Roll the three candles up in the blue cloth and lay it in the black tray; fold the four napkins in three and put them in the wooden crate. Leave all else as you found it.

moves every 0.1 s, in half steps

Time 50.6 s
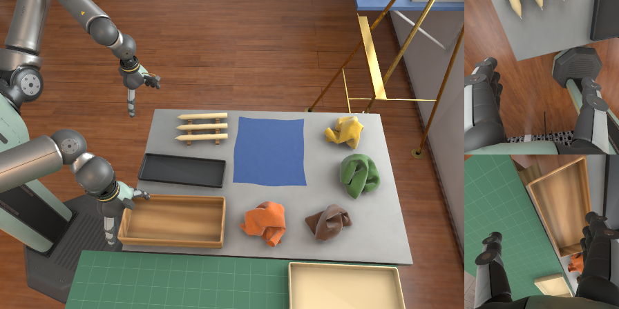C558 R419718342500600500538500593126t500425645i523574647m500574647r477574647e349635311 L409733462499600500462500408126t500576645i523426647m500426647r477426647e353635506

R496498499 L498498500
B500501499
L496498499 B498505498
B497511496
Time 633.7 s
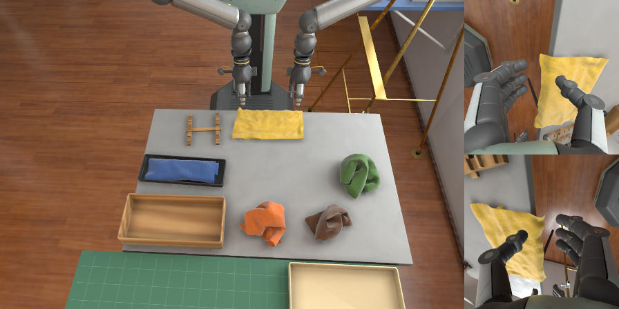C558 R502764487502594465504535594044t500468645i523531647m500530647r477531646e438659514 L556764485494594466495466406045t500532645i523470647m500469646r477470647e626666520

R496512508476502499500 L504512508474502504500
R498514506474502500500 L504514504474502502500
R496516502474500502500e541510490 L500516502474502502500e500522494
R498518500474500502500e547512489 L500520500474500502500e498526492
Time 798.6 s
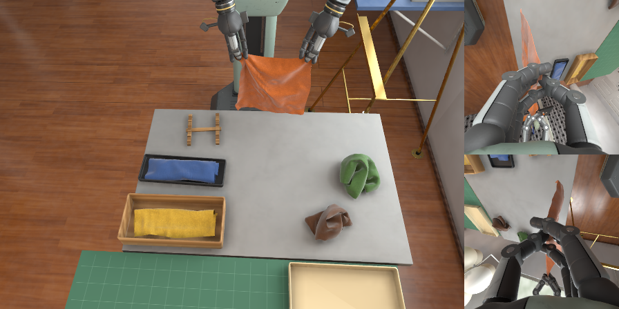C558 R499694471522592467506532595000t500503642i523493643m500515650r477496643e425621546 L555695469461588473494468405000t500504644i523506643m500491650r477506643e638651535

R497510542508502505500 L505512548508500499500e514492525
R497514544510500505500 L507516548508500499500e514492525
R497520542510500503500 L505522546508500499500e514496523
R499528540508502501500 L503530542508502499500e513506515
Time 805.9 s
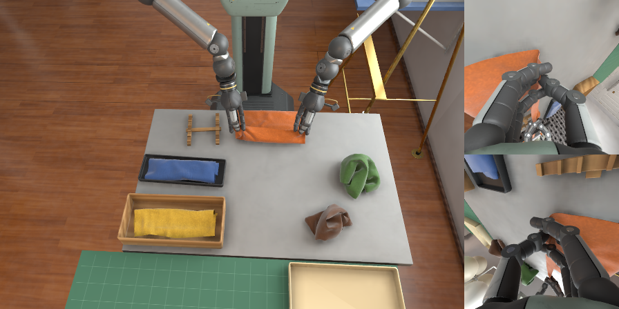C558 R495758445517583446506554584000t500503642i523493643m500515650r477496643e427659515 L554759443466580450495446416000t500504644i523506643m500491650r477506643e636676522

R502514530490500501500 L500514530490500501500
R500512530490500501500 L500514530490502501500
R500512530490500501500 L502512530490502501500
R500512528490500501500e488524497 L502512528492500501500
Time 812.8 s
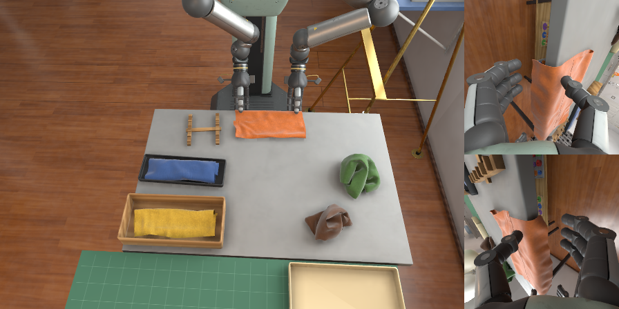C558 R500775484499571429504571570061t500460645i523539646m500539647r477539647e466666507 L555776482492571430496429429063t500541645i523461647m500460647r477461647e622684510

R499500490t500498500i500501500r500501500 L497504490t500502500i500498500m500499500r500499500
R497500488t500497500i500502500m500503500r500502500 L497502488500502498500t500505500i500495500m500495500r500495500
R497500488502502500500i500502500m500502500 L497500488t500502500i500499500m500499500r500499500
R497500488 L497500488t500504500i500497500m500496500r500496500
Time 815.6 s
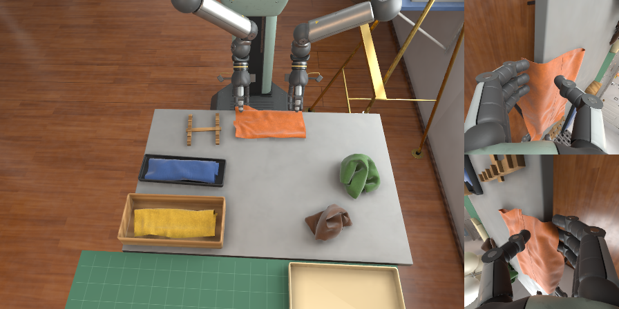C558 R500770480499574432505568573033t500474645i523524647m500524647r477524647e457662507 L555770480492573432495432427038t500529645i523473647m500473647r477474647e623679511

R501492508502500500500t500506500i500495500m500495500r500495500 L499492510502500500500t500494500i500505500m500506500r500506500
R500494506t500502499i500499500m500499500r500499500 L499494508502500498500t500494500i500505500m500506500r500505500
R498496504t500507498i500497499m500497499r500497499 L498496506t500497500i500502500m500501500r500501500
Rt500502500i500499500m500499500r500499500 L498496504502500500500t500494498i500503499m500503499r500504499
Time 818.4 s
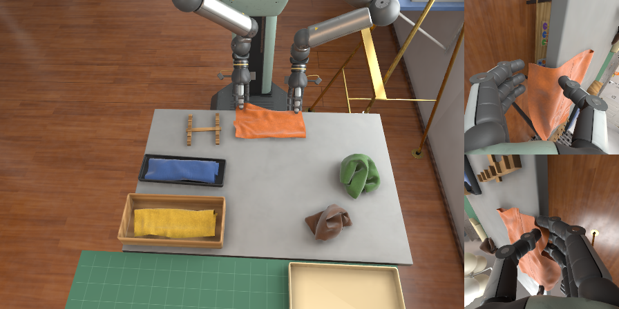C558 R500769483499574433505567574000t500491646i523502646m500508648r477501646e458662508 L555776482492571430496429429054t500537645i523465646m500465647r477465647e623684510

Rt500520490i500492497m500486494r500492496 L495506490t500505500i500495500m500495500r500494500
L495504488t500503500i500498500m500498500r500498500
Rm500485494 L495504488t500506500i500495500m500495500r500495500e513510509
Rt500517491 L497502486t500509500i500492500m500493500r500493500e519514511
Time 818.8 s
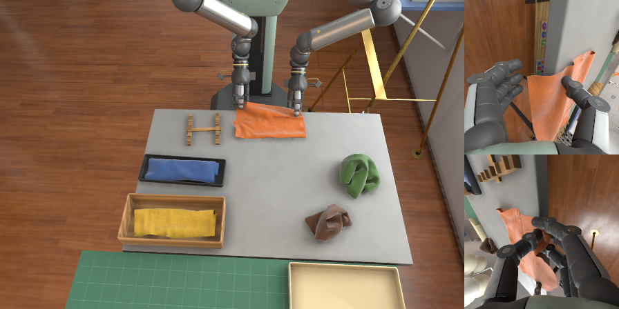C558 R500770483499574433505567574000t500493646i523495643m500510648r477494643e458662507 L555777479492570429496429430062t500541645i523462646m500462647r477461647e625685512

L497502484t500512500i500490500m500490500r500491500e515514511
L497500482t500504500i500498500m500498500r500498500e512508507
L497496482t500502500i500498500m500498500r500498500
L497496484t500501500i500497500m500497500r500496500
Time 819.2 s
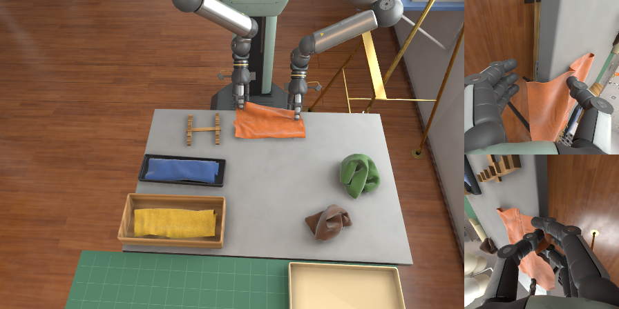C558 R500770483499574433505567574000t500495645i523494643m500512649r477493643e458662508 L554778475492571430496429430077t500550645i523455647m500455647r477455647e628687513

L497496486r500496500
L497496488i500497500m500497500
L497496492m500498500
L498498496
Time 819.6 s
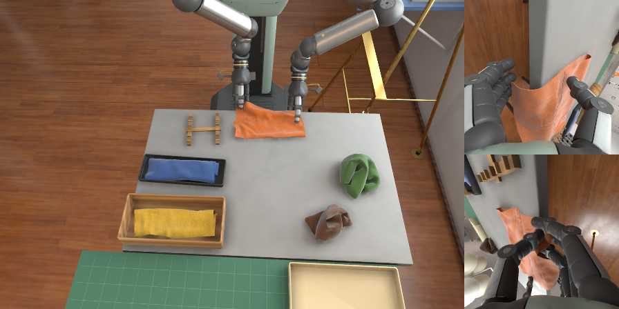C558 R500770483499574433505567574000t500496645i523494643m500512649r477493643e458662508 L554778472492571430496429430081t500550645i523451647m500451647r477451647e628687514

hold
hold
hold
L498496504t500499500i500501500m500501500r500501500
L498494504t500498500i500502500
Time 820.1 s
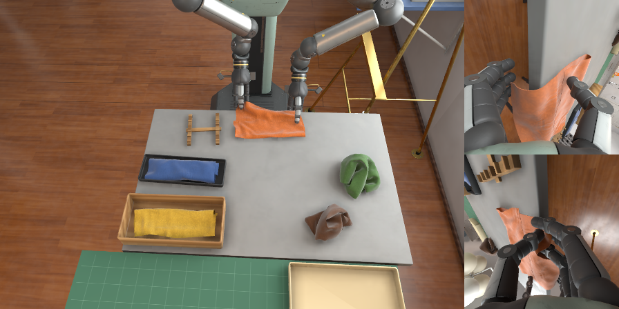C558 R500770483499574433505567574000t500496644i523494643m500512649r477493643e458662508 L554778472492571430496429430082t500550645i523451647m500451647r477451647e628687514

L498492506t500499500i500501500m500500499r500500499
L499490508t500495500i500502500m500502500r500502500
L499488510t500499500m500501500r500501500
L499488510t500497500i500505500m500504500r500505500
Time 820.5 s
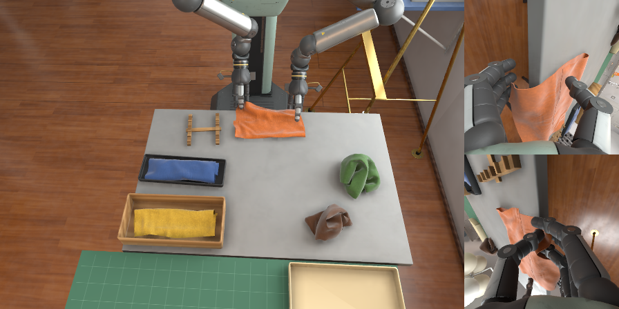C558 R500770483499574433505567574000t500496644i523494643m500512649r477493643e458662508 L554776473492571430496429430078t500548645i523453647m500452646r477453646e628686514

L499488510t500497500i500505500m500505500r500505500
L499488510t500495500i500506500m500506500r500506500
L499488510t500493500i500505500m500505500r500505500
L499488510502498498500t500491500i500506500m500506500r500506500
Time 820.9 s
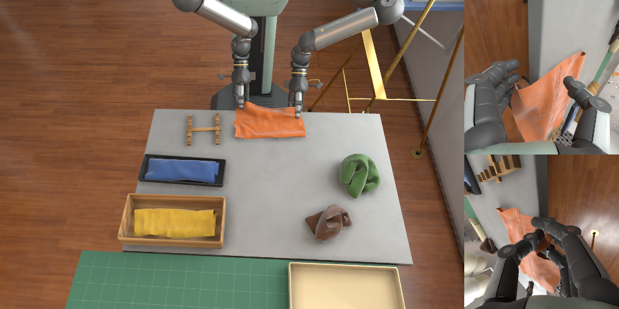C558 R500770483499574433505567574000t500496644i523494643m500512649r477493643e458662508 L555774475492570430496429430068t500544645i523459647m500458646r477458646e627685513

L499486508t500490500i500505500m500505500r500505500
L497486508502500500500t500495500i500506500m500506500r500506500
L499488508t500495500i500505500m500505500r500505500
L501488508t500495500i500506500m500506500r500506500
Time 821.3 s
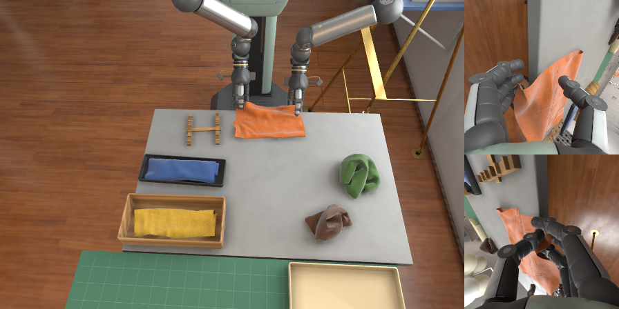C558 R500770483499574433505567574000t500496644i523494643m500512649r477493643e458662507 L555772476492572431495430429054t500536645i523465647m500464646r477465646e626683513

L499488510502500500500t500495500i500505500m500508500r500505500
L497488510504500500500t500494500i500506500m500506500r500506500
L499490510t500495500i500505500m500505500r500505500
L499490510502500500500t500495500i500506500m500506500r500506500
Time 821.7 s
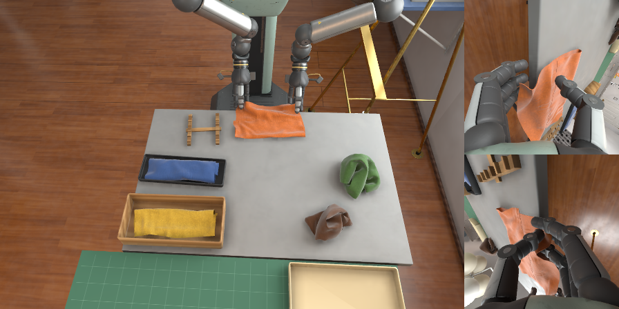C558 R500770483499574433505567574000t500496644i523494643m500512649r477493643e458662508 L555770478492573432495431427043t500531645i523471647m500471647r477470647e625681512

L499492510t500495500i500505500r500505500
L497492510502500500500t500495500i500505500m500505500r500505500
L497494508t500495500i500505500m500505500r500505500
L498494506502500500500t500495500i500505500m500505500r500505500
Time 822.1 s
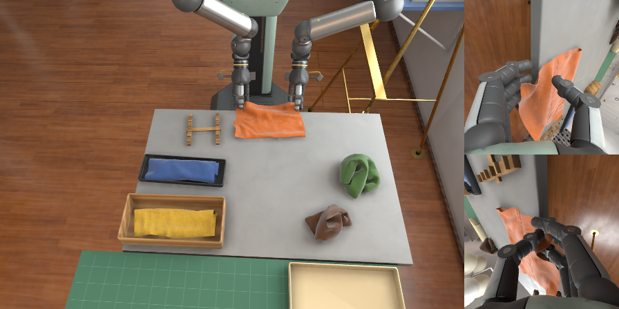C558 R500770483499574433505567574000t500496644i523494643m500512649r477493643e458662508 L555769480492574433495433426032t500526645i523477647m500476647r477476646e625680512

Lt500497500i500501500m500501500r500501500
Lt500495498i500503499m500502499r500502499
Lt500498500i500502500m500501500r500501500
Lt500497499i500501500
Lt500500501
L498500502r500501500
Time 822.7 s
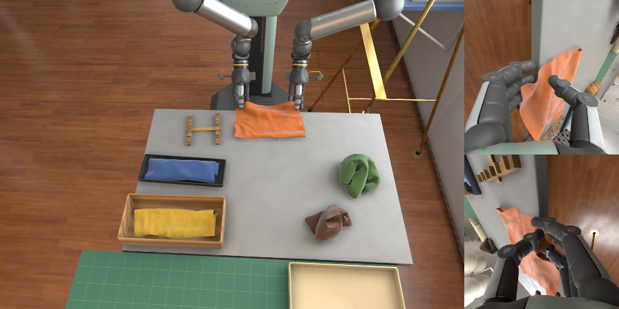C558 R500770483499574433505567574000t500496644i523494643m500512649r477493643e458662508 L555768480492574434495433426022t500520644i523481646m500480646r477480646e625680512

L496502500t500503500i500498500m500499500r500499500
L496506498498500498500t500502500
L496508498t500502500
L494510498t500502500i500498500m500498500r500498500
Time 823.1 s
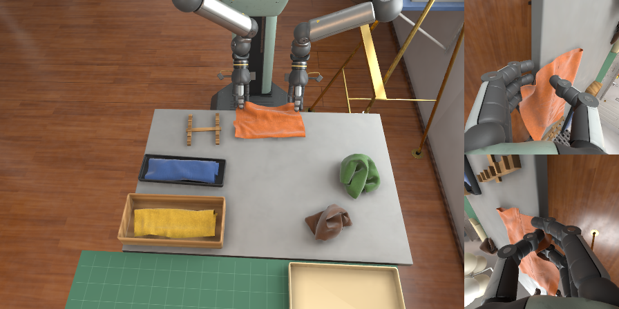C558 R500770483499574433505567574000t500496644i523494643m500512649r477493643e458662508 L554770479493574433495433426025t500522645i523479646m500479647r477479646e624681511

L490508499498498500500t500502500
L488504499e477498487
L484500501498500500500
L484496503
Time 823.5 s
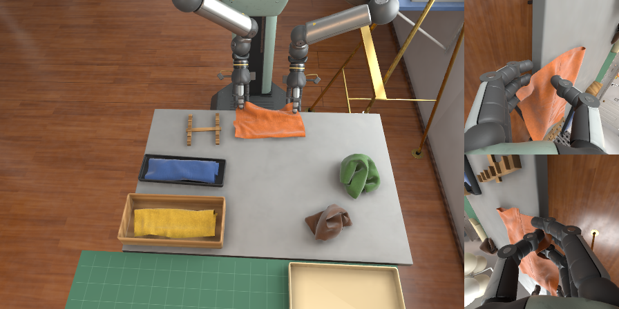C558 R500770483499574433505567574000t500496644i523494643m500512649r477493643e458662507 L552771478493573432496432427028t500524645i523478647m500478647r477478646e620681509

L484496505t500499500i500501500m500501500r500501500
L488492505t500497499m500502500
L495488508502500500500t500499500m500501500
L497486510
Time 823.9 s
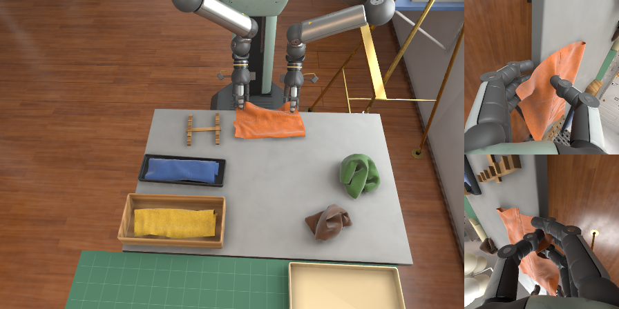C558 R500770483499574433505567574000t500496644i523494643m500512649r477493643e458662507 L550770479493573433495432427026t500522645i523479646m500479647r477478646e617680507

L499488510502500500500t500495499i500503499m500502499r500502499
L499490508t500499500i500501500m500501500r500501500
L498492506
Lt500495499i500503500m500503500r500503500
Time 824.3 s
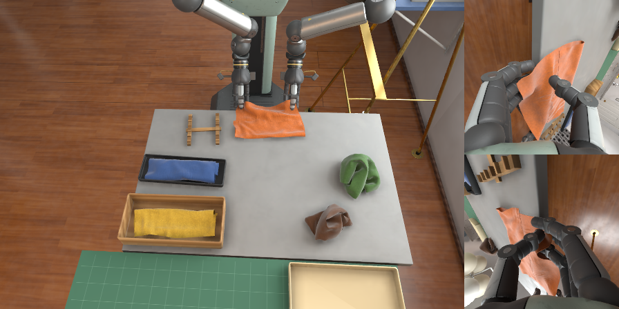C558 R500770483499574433505567574000t500496644i523494643m500512649r477493643e458662507 L550768481493574433495433426023t500521644i523480646m500480646r477479646e616678507

Lt500500501i500501500m500501500r500501500
Lt500499500
Lt500494498i500503499m500504499r500503499
Lt500499500i500501500m500501500r500501500
L498498504t500497501i500504501m500504501r500504501e492490497
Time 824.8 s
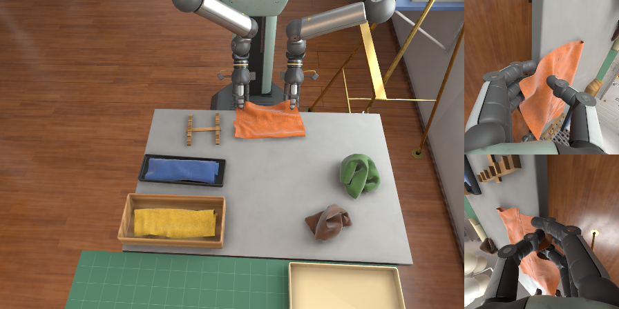C558 R500770483499574433505567574000t500497644i523494643m500512650r477493643e458662507 L550768481493574433495433426016t500517644i523483646m500483646r477482646e616678507

L496500506t500498501i500503501m500503501r500503501e486484495
L497500508t500497500i500504500m500504500r500504500e486486495
L497500508t500496500i500506500m500506500r500505500e486486495
L498498506t500496500m500506500r500505500e488492495
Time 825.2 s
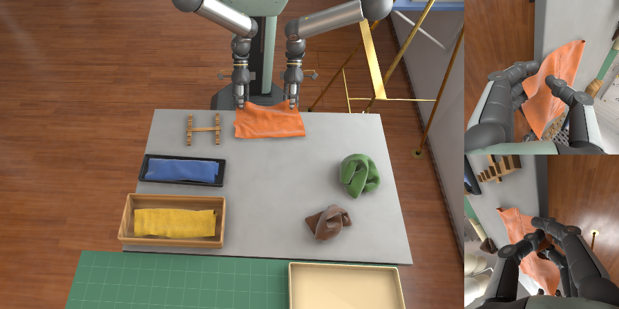C558 R500770483499574433505567574000t500497644i523494643m500512650r477493643e458662508 L550769482493574433495433426008t500514645i523488647m500488647r477487647e612675506

L499500508t500496500i500505500m500505500r500505500
L499500508t500496501i500506500m500506500r500505500
L496500506t500496501i500506500m500506500r500505500
Lt500495500i500506500m500506500r500505500
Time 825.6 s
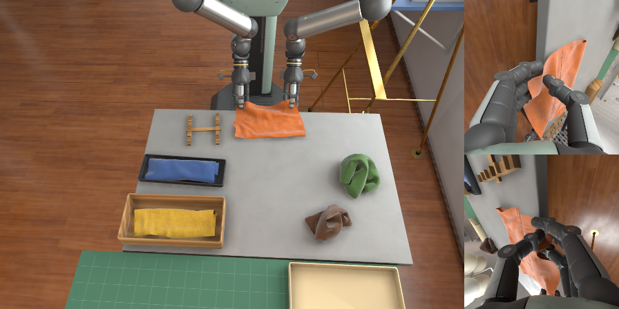C558 R500770483499574433505567574000t500497644i523494643m500512650r477493643e458662507 L550769483493574433495433426000t500511646i523494647m500493648r477492647e611674505

L498498504t500494500i500506500m500507500r500506500
Lt500493499i500505500m500507499r500506500
Lt500496498i500501499m500505498r500501499
Lt500489495i500504498m500510496r500504498
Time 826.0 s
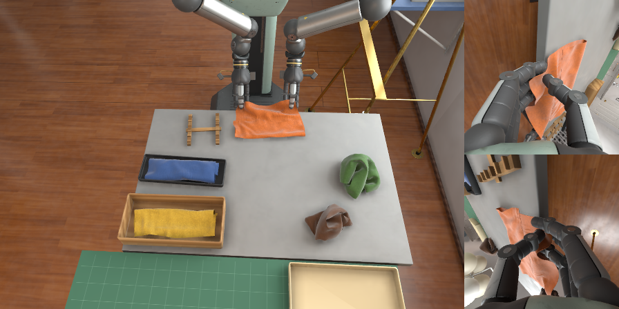C558 R500770483499574433505567574000t500497644i523494643m500512650r477493643e458662507 L550769483493574433495433426000t500510647i523499646m500493649r477497646e611674505

Lt500483492i500507497m500513494r500506497
Lt500479489i500509496m500515493r500508496
Lr500506497
Lt500480490
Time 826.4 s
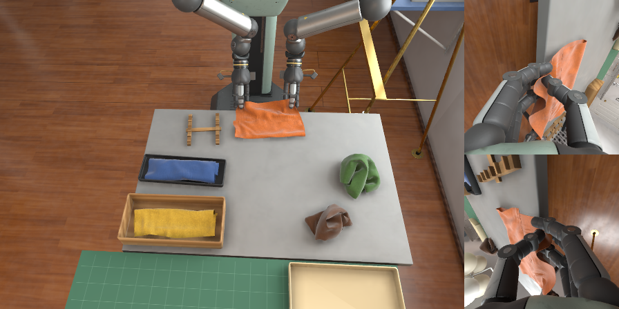C558 R500770483499574433505567574000t500497644i523494643m500512650r477493643e458662507 L550769483493574433495433426000t500508646i523507643m500492649r477505643e611674505

Li500501500r500501500
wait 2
R498498502502500500500
R500492500 L500494500502500500500
R500486496504500498500 L500490498506500500500
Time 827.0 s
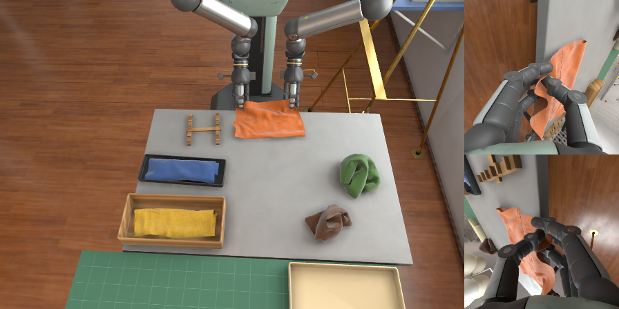C558 R500769483499575434505566575000t500497644i523494643m500512650r477493643e457661508 L550768483493575434495434425000t500508646i523507643m500491649r477505643e612674505

R500482494508500497500 L502486496508502501500
R499478492510498499500 L502482494510502503500
R501472490512498499500 L503478492512502503500
R501468488514498497500e453476515 L503476490512504503500
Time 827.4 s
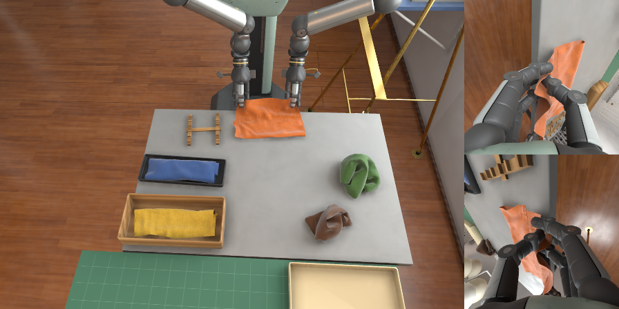C558 R501764480500580440505560580000t500497644i523494643m500512650r477493643e449657510 L551765481490580441495440420000t500508646i523507643m500491649r477505643e621672511

R501470488514498497500e457476515 L501476488514504505500
R501470486514498497500 L501478486514504505500
R501474482516500497500 L503480482514504503500
R500478476516500497500 L503480480516502503500
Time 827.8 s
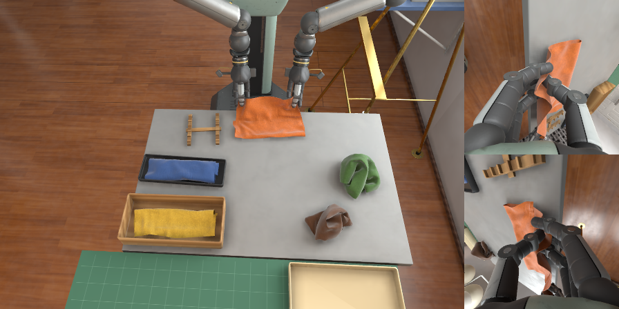C558 R501758476502586450505550586000t500497644i523494643m500512650r477493643e440653513 L551761477486586450494449414000t500508646i523507643m500491649r477505643e629670517

R500482472516500497500 L502482476516502505500
R498486472516500497500 L500484474516502505500
R500486472516500497500 L502486472518502503500
R498486470516500497500 L502484472518502503500
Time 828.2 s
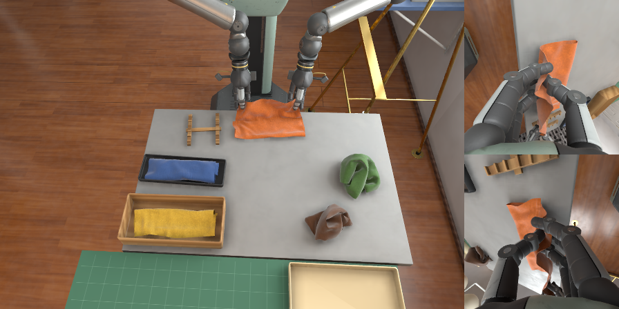C558 R501755470504592461506539592000t500497644i523494643m500512650r477493643e436653514 L552757471483591462494461408000t500507646i523507643m500491649r477505643e631669519

R498488470518498497500 L502488472516502503500
R498492470518498499500 L500490472516502503500
R498498470518500499500 L500496472518502503500
R500504470520500497500 L500502472520500503500
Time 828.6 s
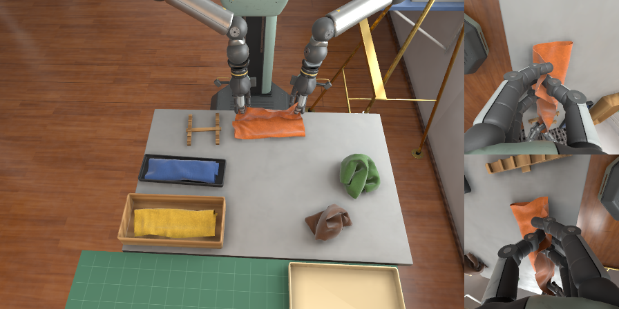C558 R501755463506596474506526596000t500497644i523494643m500512650r477493643e436654513 L552756465480595475494474404000t500507646i523507643m500490649r477505643e629668518

R498508470520500497500 L500506472520500503500
R496510470520500497500 L498506470520500501500
R496512472520500497500 L498508472520500501500e460498472
R498514476518500497500 L498512476520500501500e462502474
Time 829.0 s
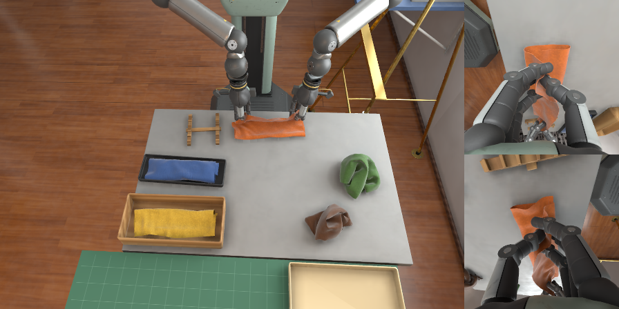C558 R501758457508599489506510599000t500497644i523494643m500513650r477493643e440659510 L552759459479597491494489401000t500505645i523507643m500489650r477505643e623668513

R499518480518500499500 L499516480518500501500e460506474
R499524486518500499500 L499522486516500499500
R499524488516500499500 L501522488514500497500
R497522490514500499500 L499520490514500499500
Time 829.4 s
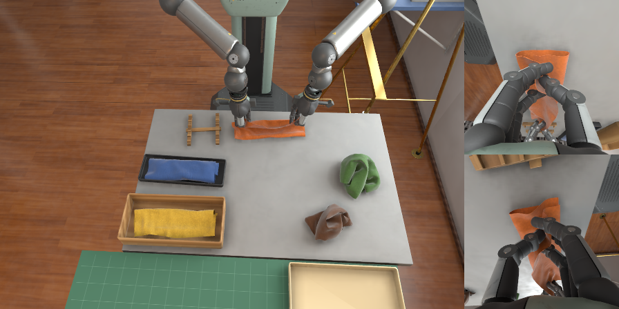C558 R501763453509600502506497600000t500497644i523494643m500513650r477493643e448664507 L552764455480598503494502400000t500504645i523507643m500489650r477505643e615670508

R498518494510500499500 L498516494512500499500
R500512498506500500500 L498512498508500499500
L498504500
R498500502
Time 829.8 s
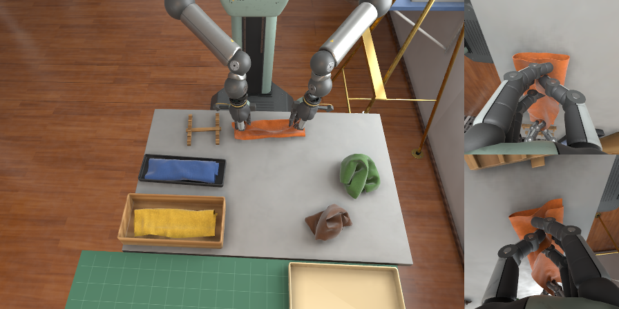C558 R501765453509599506506493600000t500497644i523494643m500513650r477493643e452667506 L552766454480598508494507400000t500504645i523507643m500489650r477505643e611672505

R498498502500500500500
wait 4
L500498502
hold
hold
L500500502
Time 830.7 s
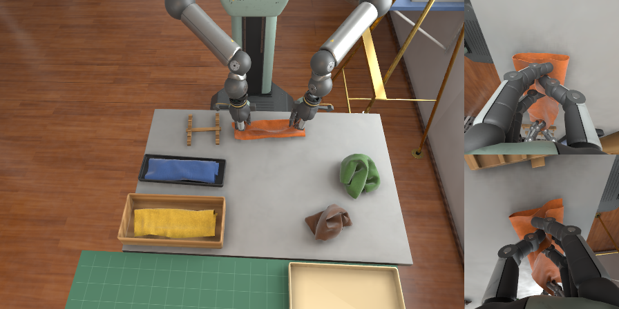C558 R501765452509599507506493600000t500497644i523494643m500513650r477493643e452667506 L552766454480598508494507400000t500504645i523507643m500489650r477505643e611672505

hold
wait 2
R498500502
Ri500501500 L498498500
R498500500t500507496i500505501m500486494r500505502 Lt500491495i500495501m500515494r500496501
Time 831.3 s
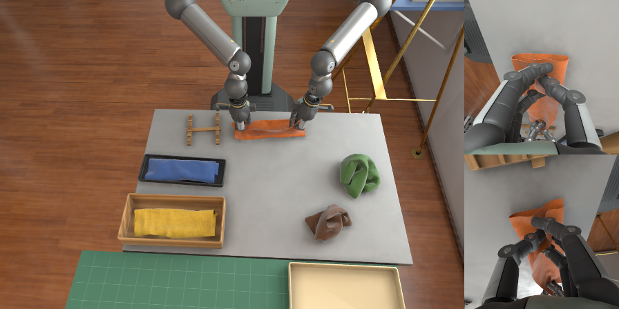C558 R501765452509599507506493600000t500497644i523494643m500513650r477493643e452667506 L552766454480598508494507400000t500504645i523507643m500489650r477505643e611672505

R498500498t500502499i500507503m500489496r500508503 L498498498498500500500t500496498i500492502m500511495r500494502
R498500498498500500500t500494501i500512504m500495497r500514504 L500498496t500504500i500486503m500504496r500488503
R498498498t500496502i500507503m500492497r500509503 L500500496498500498500t500502500i500492503m500507496r500493503
R498498498496502500500t500492501i500508501m500495496r500508501 L498500496498500498500t500506501i500492502m500505496r500493502
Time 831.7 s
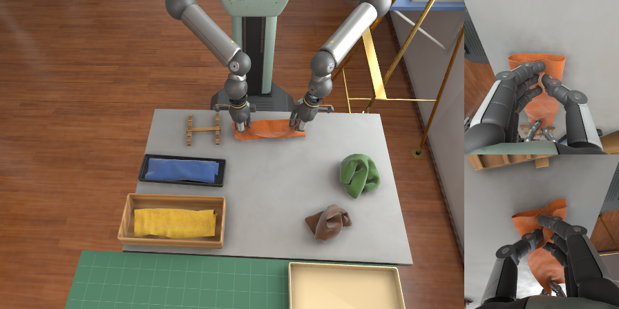C558 R500766451509599506506494600000t500493645i523504647m500510648r477505646e452667506 L552767453480598507494506400000t500507645i523496646m500490648r477495646e610672505

R498498496t500496500i500503500m500494496r500503500 L498498496498500500500i500496501m500505497r500497501
R498498496498500500500t500493500i500505500m500499497r500505500 L498498496496500500500t500507500i500494500m500501497r500495500
R500500496496500500500t500496500i500502500m500499498r500502500 L498498496t500503500i500498500m500501498r500498500
R500500496494500500500t500494500i500505500m500504500r500505500 L498496494496500498500t500505500i500496500m500496500r500495500
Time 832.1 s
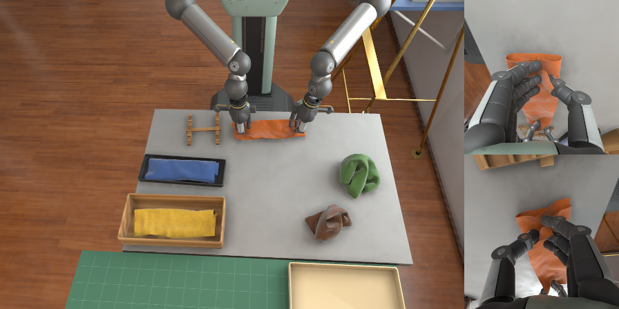C558 R501766450509600503507497600003t500487645i523509646m500507645r477509646e452667506 L552767451480598505494504400002t500513645i523491646m500493645r477491647e610672505

R498498496494500500500t500499500i500503500m500504501r500503500 L498494494494500496500t500501500m500496501r500497500
R498496494494500502500t500497500i500506500m500507502r500506500 L498494494492500495500t500503500i500494500m500493502r500495500
R497496492494500502500t500499500i500503500m500504501r500503500 L498494494492500495500t500501500i500498500m500497501r500498500
R500496494494500502500t500496500i500505500m500506501r500505500 L497494492494500494500t500504500i500495500m500495501r500495500
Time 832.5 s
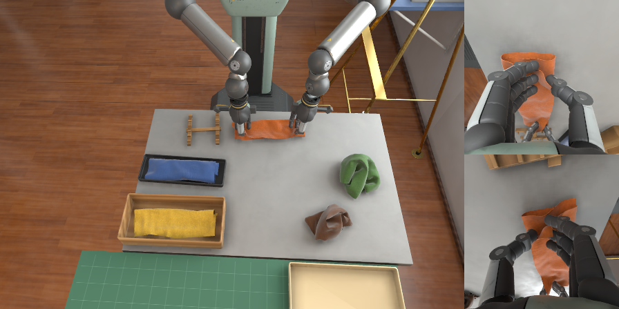C558 R500765448507600499507501600011t500484645i523514646m500513646r477514646e452667506 L552766449484599499494498400010t500515645i523487647m500487646r477487647e609671505

R498496494492500503500t500499500i500502500m500502500r500501500 L497494492494500496500t500501500i500499500m500498500r500499500
R498498494492500503500t500496500i500504500m500505500r500504500 L498494494494500496500t500504500i500496500m500495500r500496500
R498496494494500502500t500499500i500501500m500502500r500501500 L498494496494500496500t500501500i500499500m500499500r500499500
R500496496t500495500i500504500m500505500r500505500 L498494496496500496500t500504500i500496500m500496500r500496500
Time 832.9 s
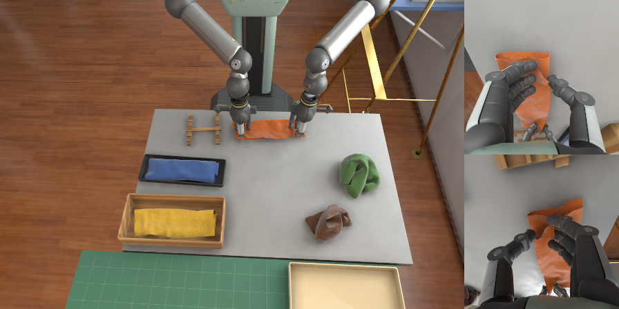C558 R500765446505600494506506600018t500481645i523517646m500517646r477517646e452666506 L551765448486599495493494400016t500518645i523484647m500484647r477484647e608670505

R500498498498500500500t500493500i500507500m500507500r500507500 L498496496496500496500t500507500i500493500m500494500r500493500
R498500500498500500500t500490500i500510500m500510500r500510500 Lt500510500i500490500m500490500r500490500
Rt500489499i500512500m500511500r500511500 Lt500512500i500489500m500489500r500489500
Rt500488499i500512500m500511500r500512500 Lt500512499i500488500m500488500r500488500
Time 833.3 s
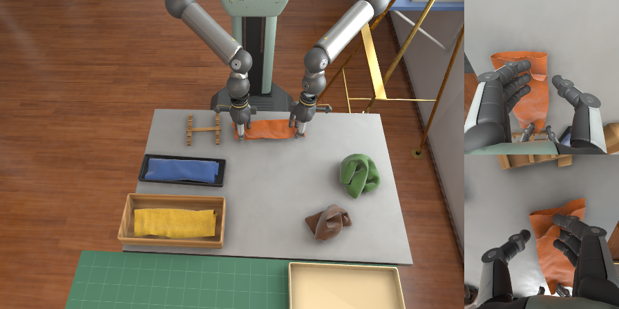C558 R500765446505600493506506600039t500471645i523528647m500528647r477528646e452666506 L551765447488599494493493400037t500528645i523473647m500473647r477473647e608670504

Rt500491500m500508500 Lt500510499i500491500m500490500r500490500
Li500494500m500494500r500494500
Lt500504500
hold
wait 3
